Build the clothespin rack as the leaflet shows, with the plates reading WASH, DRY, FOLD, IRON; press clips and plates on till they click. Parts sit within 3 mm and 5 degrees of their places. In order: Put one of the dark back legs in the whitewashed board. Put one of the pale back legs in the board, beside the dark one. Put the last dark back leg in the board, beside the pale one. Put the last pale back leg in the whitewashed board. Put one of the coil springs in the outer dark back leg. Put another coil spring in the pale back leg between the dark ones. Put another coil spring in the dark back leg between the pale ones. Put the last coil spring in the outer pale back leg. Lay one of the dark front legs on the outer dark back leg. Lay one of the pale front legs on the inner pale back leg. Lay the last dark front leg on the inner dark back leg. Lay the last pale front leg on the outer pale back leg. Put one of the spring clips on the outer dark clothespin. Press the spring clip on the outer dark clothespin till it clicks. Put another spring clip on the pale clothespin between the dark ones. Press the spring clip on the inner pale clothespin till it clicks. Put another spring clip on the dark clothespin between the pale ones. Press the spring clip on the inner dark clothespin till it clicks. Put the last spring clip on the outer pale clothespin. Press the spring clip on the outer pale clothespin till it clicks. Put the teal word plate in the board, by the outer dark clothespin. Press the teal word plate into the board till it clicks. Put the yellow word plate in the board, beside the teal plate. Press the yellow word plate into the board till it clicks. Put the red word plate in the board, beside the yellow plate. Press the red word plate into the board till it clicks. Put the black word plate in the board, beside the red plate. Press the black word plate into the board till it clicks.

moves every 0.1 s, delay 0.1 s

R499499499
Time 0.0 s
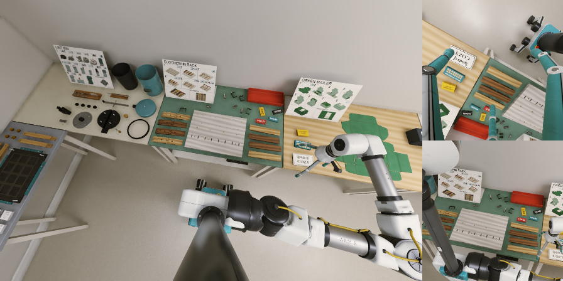C569 R628714299500600500402500519175t500404700i583548700m417548700e640643211

B501504500
B504514500
R497498500 B508529500
B511543500
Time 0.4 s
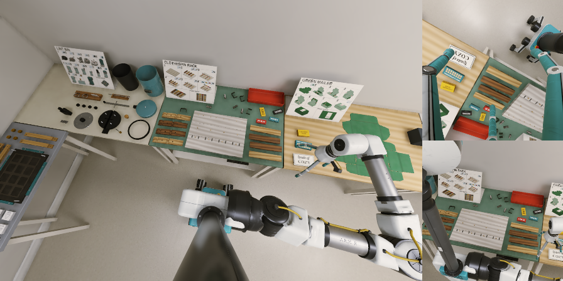C569 R626715300499600500402499519175t500404700i583548700m417548700e637643212

B514553500
B516559501
B517561501
B516559501
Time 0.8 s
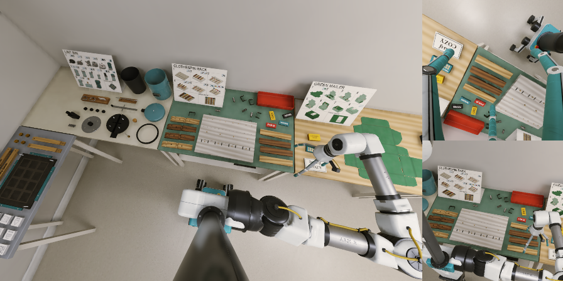C569 R625713300500600500402500519175t500404700i583548700m417548700e640644211

B514552500
B511542500
B508530500
B505516500
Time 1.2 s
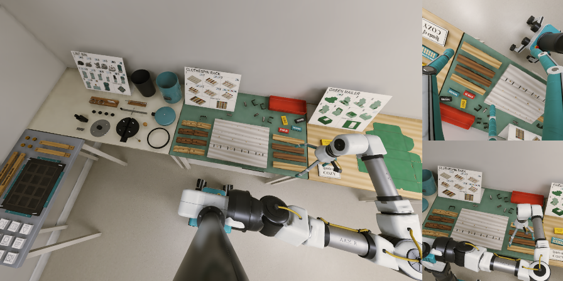C569 R630713299500600500402500519175t500404700i583548700m417548700e645643209

hold
hold
hold
hold
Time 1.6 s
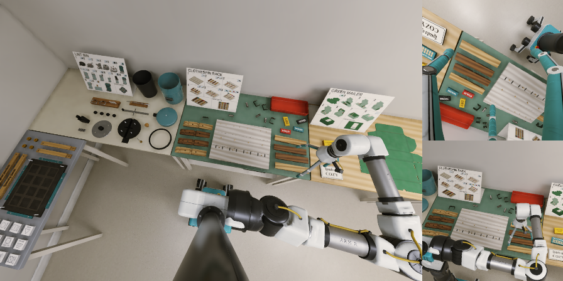C569 R631714299500600500402500519175t500404700i583548700m417548700e641643210

hold
hold
hold
hold
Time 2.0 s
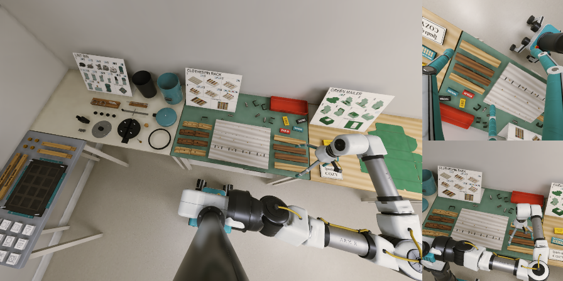C569 R628714299500600500402500519175t500404700i583548700m417548700e640643211

hold
hold
R499499499
R498501499
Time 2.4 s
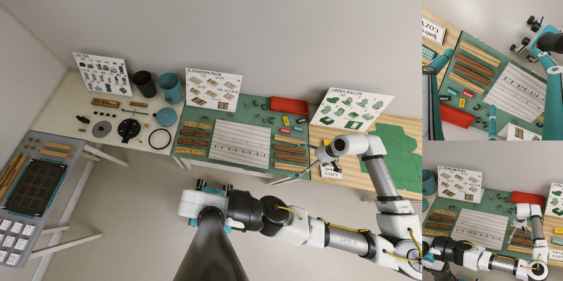C569 R628714299500600500402500519175t500404700i583548700m417548700e640643211

R498506499e498501497
R498512499e498505497
R499519499e498510497
R499523500e498512498
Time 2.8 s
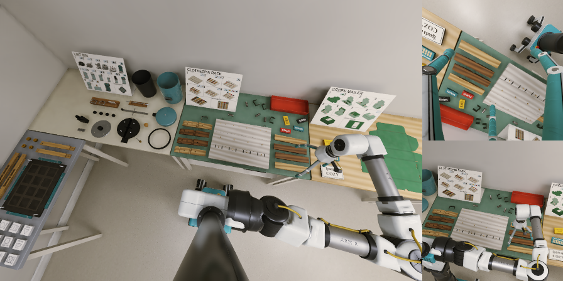C569 R628714299500600500402500519175t500404700i583548700m417548700e640641211

R498529500e498513498
R498529500e498515499
R498527500e498517498
R499525499e498518498
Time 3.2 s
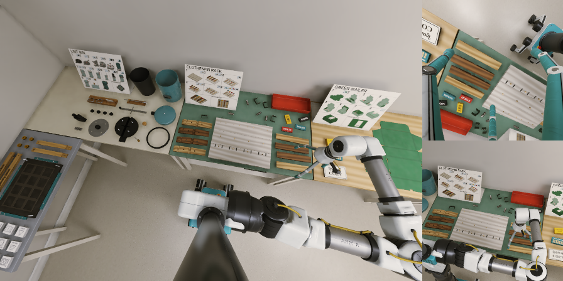C569 R628716298500600500402500519175t500404700i583548700m417548700e639639210

R499524499e498517498
R499522499e498516498
R498521499e497514498
R498523500e497516499
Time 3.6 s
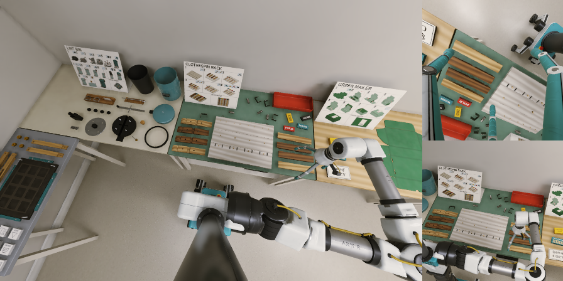C569 R628716296500600500402500519175t500404700i583548700m417548700e638637208

R498526499e497518500
R499526500e497519500
R499527499e497518500
R498526499e497516500
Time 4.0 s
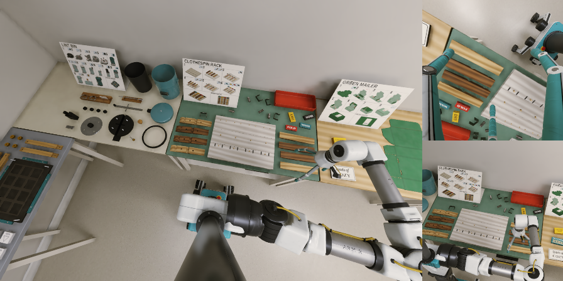C569 R627716293500600500402500519175t500404700i583548700m417548700e637634205

R498524500e497515501
R498523500500500500500e497514501
R499523500e497513501
R499523499e496512501
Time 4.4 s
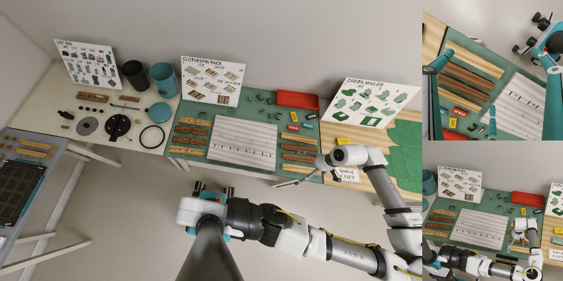C569 R626716289500600500402500519175t500404700i583548700m417548700e636631201

R499522499e496512501
R499522499e496511501
R498520500e496511501
R498521500e495510502
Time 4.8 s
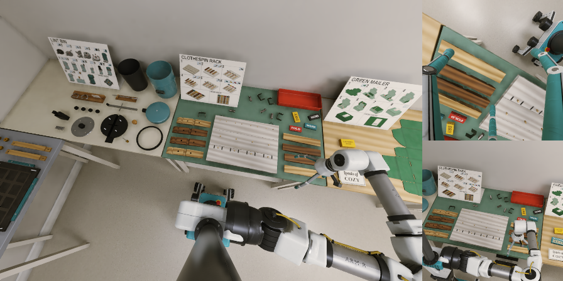C569 R625717284500600500402500519175t500404700i583548700m417548700e634628197

R498522499e494510502
R498524499e494510502
R499523499e493509503
R499523499e493509503
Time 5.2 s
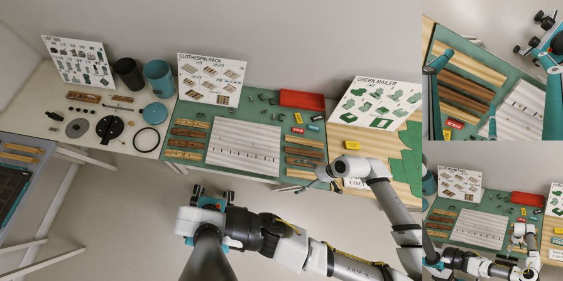C569 R624716277500600500402500519175t500404700i583548700m417548700e631623190

R499522499e492507503
R499519499e491506503
R499514499e489503502
R498508499e490499502
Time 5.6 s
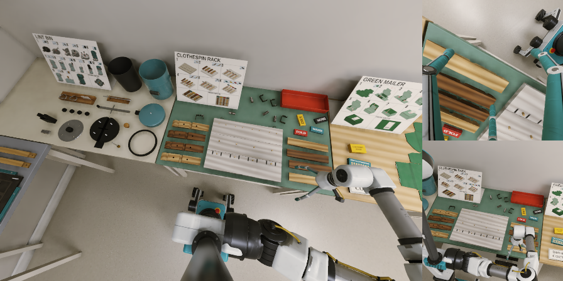C569 R622715269500600500402500519175t500404700i583548700m417548700e627617183

Re493497501
hold
R499499499
hold
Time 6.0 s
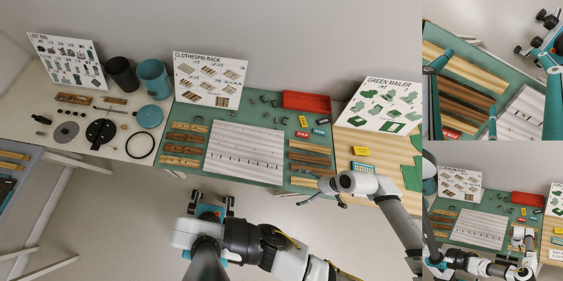C569 R622712264500600500402500519175t500404700i583548700m417548700e623612179

hold
R499486500
R499474499
R499474500
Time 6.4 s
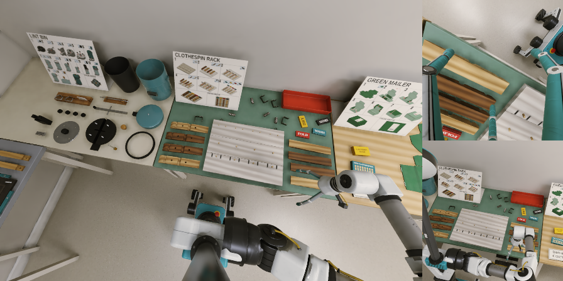C569 R622709264500600500402500519175t500404700i583548700m417548700e622611178

R498483499
hold
hold
hold
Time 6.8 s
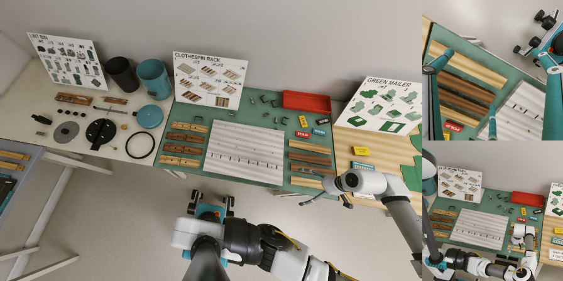C569 R622706264500600500402500519175t500404700i583548700m417548700e621610178

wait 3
R498498499
hold
hold
R498499499e504509498
Re509521495
Re514532494
Re515538494
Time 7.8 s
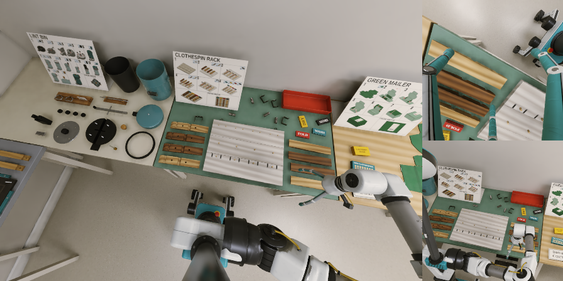C569 R621705264500600500402500519175t500404700i583548700m417548700e622611177

Re515539496
Re513538497
Re512537499
Re511536500
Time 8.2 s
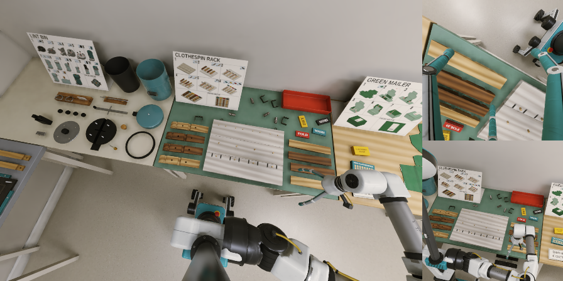C569 R621706264499600500402499519175t500404700i583548700m417548700e627624175

Re509532501
Re508530501
Re507529502
Re506527502
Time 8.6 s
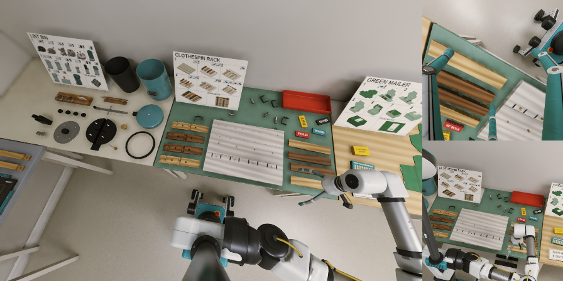C569 R621706264500600500402500519175t500404700i583548700m417548700e630635175

Re505525503
Re504523503
Re504523503
Re503521502
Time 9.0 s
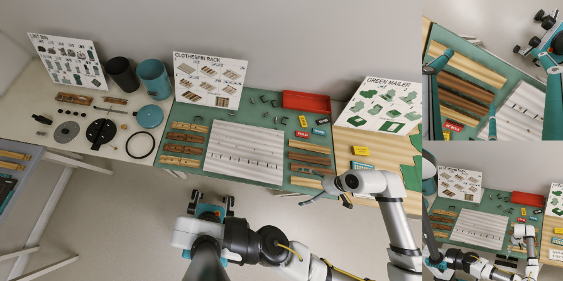C569 R621706264500600500402500519175t500404700i583548700m417548700e631643176

Re503521503
Re502518502
Re502519503
Re502519503
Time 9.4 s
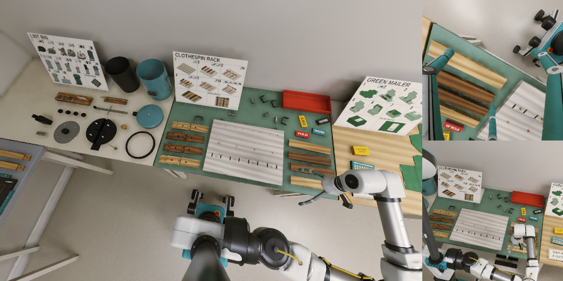C569 R621706265500600500402500519175t500404700i583548700m417548700e633650178

R498498500t500501500i499500500m501500500e502520504
R491498504500498499500t500507500i494497500m506497500e503512508
R479499508500494500500t500512500i490494500m510494500e505506513
R464499515500490500500t500511500i490494500m510494500
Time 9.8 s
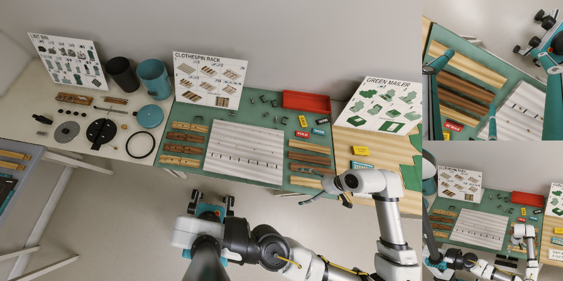C569 R621706265500600500402500519174t500406700i581547700m419547700e633656180

R452499520500487500500t500511500i491494500m509494500
R443499524500485500500t500511500i491495500m509494500
R437500527500483500500t500511500i491495500m509495500
R434500528501482500500t500511500i490495500m510495500
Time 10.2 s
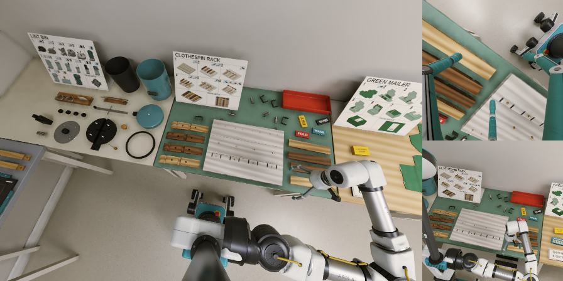C569 R608706271500600500400500506142t500423700i567539700m433539700e637654190

R433500528501481501500t500511500i490495500m510495500
R433500528501481501500t500511500i491494500m510495500
R432500528500481501500t500511500i491494500m510494500
R432500528500482501500t500511500i490494500m510494500e494487577
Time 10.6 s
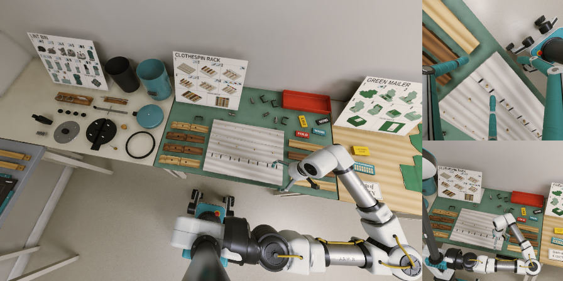C569 R585706282500600500401500483110t500439700i554531700m447531700e640649218

R432500528500482501500t500511500i490495500m510494500
R433500528501482500500t500511500i490494500m510494500
R433500528501481500500t500507499i491495499m509494499
R432500528501481500500t500501500i499500500m500499500e469489577
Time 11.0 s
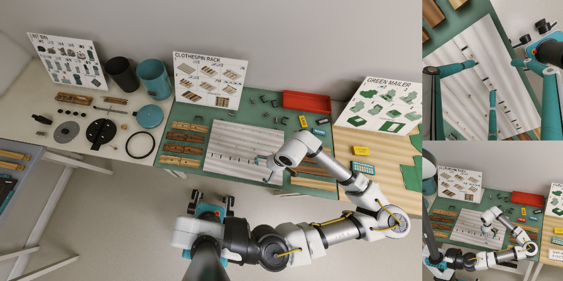C569 R566707290500600500406500466084t500452700i543525700m458524700e637646239

R432500528500481501500t500501500i499499500m501500500
R432500528500481501500m500501500
R433500528500482501500t500501500
R433500528501482501500
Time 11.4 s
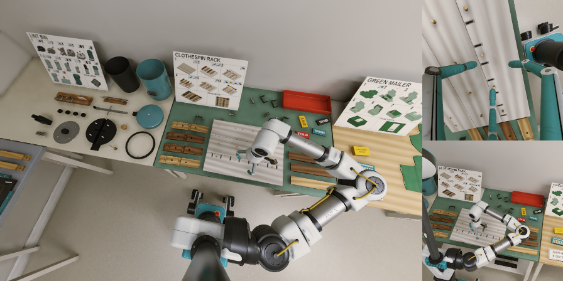C569 R545707299500600500415500447077t500455700i539522700m461523700e625642265

R433500528501482501500e449496555
R432500527501481501500
R433500527501481500500
R433500527501481500500
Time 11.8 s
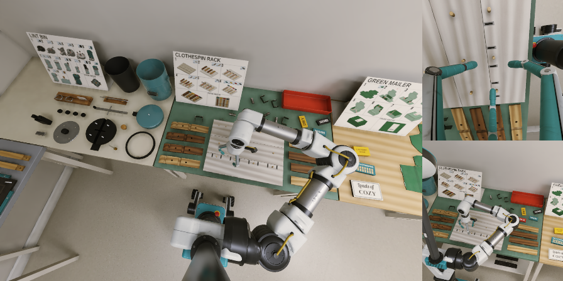C569 R524707308500600500428500430076t500456700i539522700m462523699e609640285

R433500528501482500500
R433500528501482501500
R433500528501482501500
R433500528501481501500
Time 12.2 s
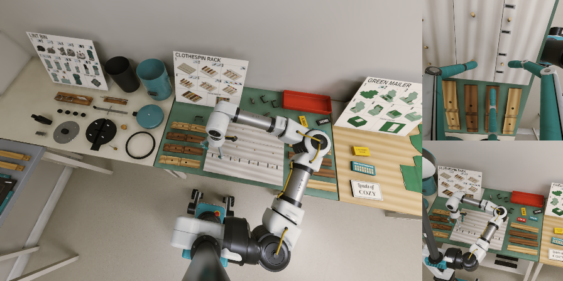C569 R503708318500600500444500417076t500456700i539522700m462523699e589640299

R433500528501481500500
R433501528501481500500
R433501528501482500500
R436502527501482501500
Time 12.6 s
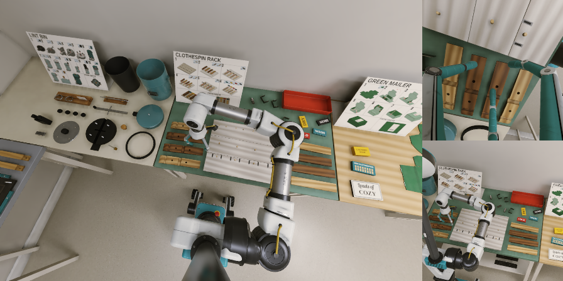C569 R482708327500600500463500407076t500456700i539522700m462523699e567640307

R440502525501484501500
R452507520501487501500
R465513514501491501500
R480514508501494500500
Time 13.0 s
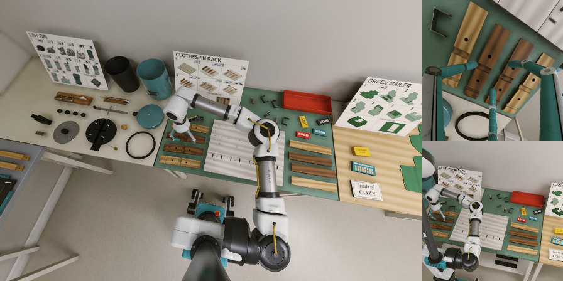C569 R463709336500600499481499402076t500456700i539522700m462523699e547641309

hold
hold
R498500499501500501500
R499499499
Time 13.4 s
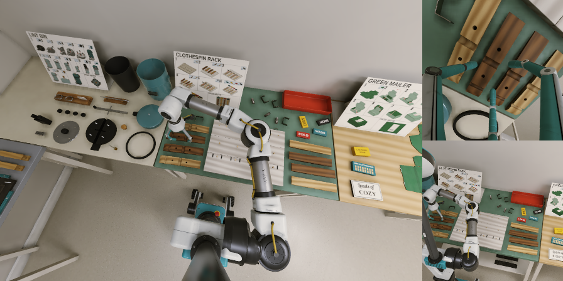C569 R458713338500600500486500401076t500456700i539522700m462523699e542643310

hold
R500501499
R502510500
R503518501
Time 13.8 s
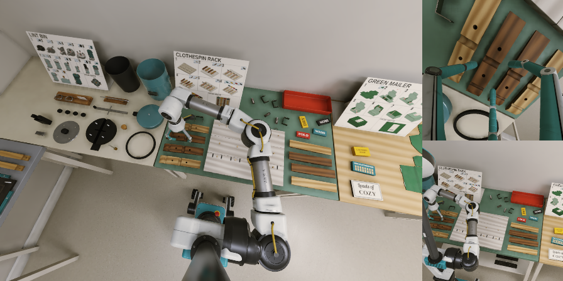C569 R458713338499600500486500401076t500456700i539522700m462523699e543644310

R503523501500501500500
R502521501
R501514500
hold
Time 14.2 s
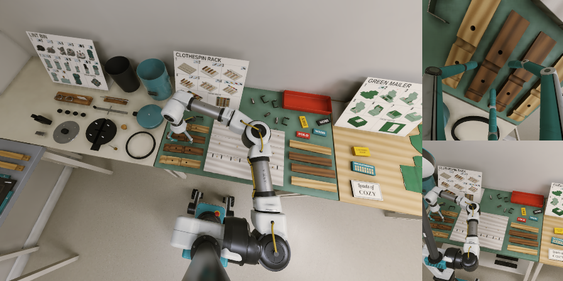C569 R459719339499600500485500401076t500456700i539522700m462523699e544647310

hold
R499500499
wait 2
R499500499
R499502499
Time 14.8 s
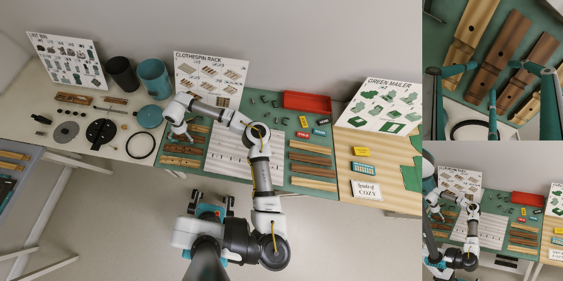C569 R459721339499600500485500401076t500456700i539522700m462523699e544648310

R499504499500500499500
R499505499
R499505499
R499505499
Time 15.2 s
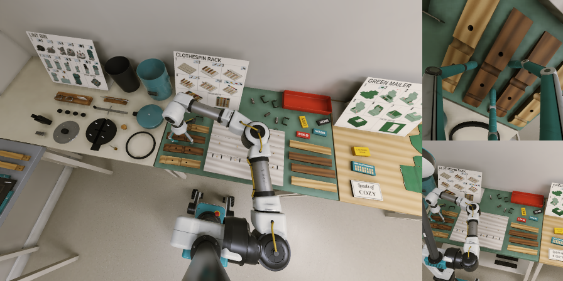C569 R459723339500600500485500401076t500456700i539522700m462523699e544648310

R500505499
R500505499
R500505499
R499499500
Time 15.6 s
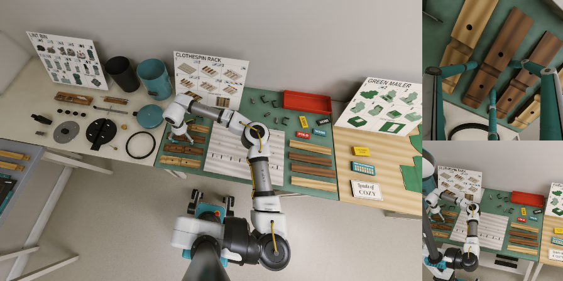C569 R459724339500600500485500401076t500456700i539522699m462522699e543649310

R499499500i500501501
hold
hold
hold
hold
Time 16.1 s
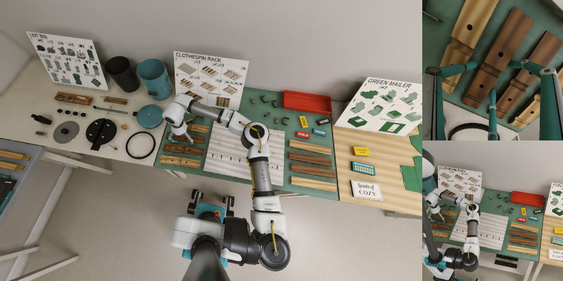C569 R459724339500600500485500401076t500456700i539522700m462522699e543649310

R498499500t500503500i497499500m503498500
Rt500505500i495498500m504497500
Rt500505500m504497500
R498499500t500505500i495497500m504498500
Rt500505500i496497500m504498500
Rt500505500i496497500m504498500
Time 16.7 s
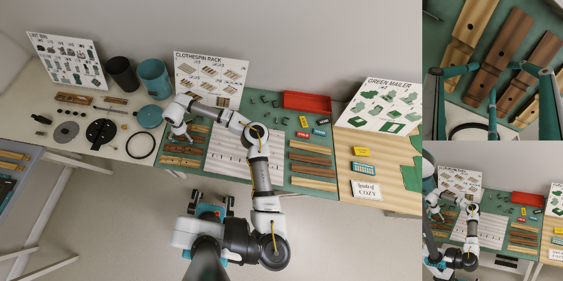C569 R459723339500600500485500401066t500461700i534520700m466520699e543649310

Rt500501500i495497500m504497500
Ri500499500m504497500
Rm504497500
Rm504497500
Rt500501500m504497500
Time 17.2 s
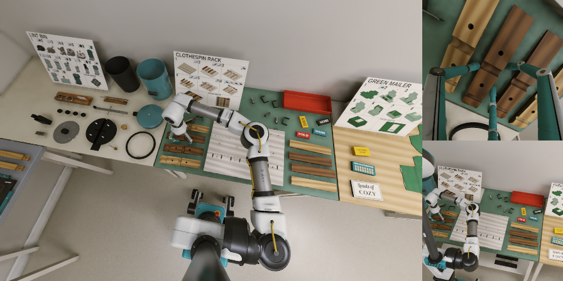C569 R458723339500600500485500401059t500462700i532518700m471518700e543649310

Rm504496500
Rm504496500
Rm504496500
Rt500504499i496498499m503497499
Rt500508498i490495498m508494497
Rt500512498i486492497m512491496
Ri491493498
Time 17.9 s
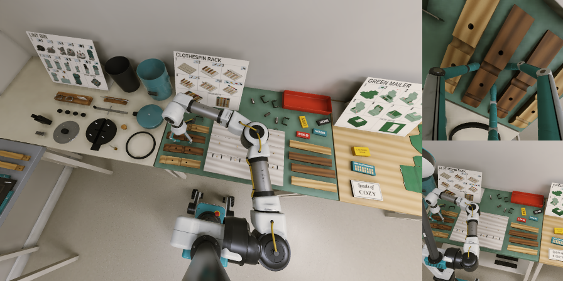C569 R458723339500600500485500401054t500463699i529517699m475517700e543649310

R500499498t500513498i496493499m507490498
Rt500512498i500493500m503490499
Rm502489499
Ri500492499
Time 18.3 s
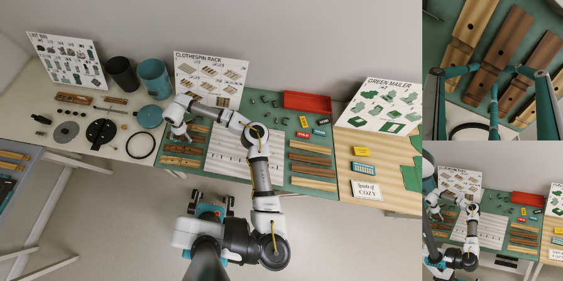C569 R459723339500600500485500401047t500463699i523516698m481516698e543649310

hold
Ri501492499m501489498
hold
R500491499i502492499m500488498
R500475499
R507461496501493500500
R520454490501482500500
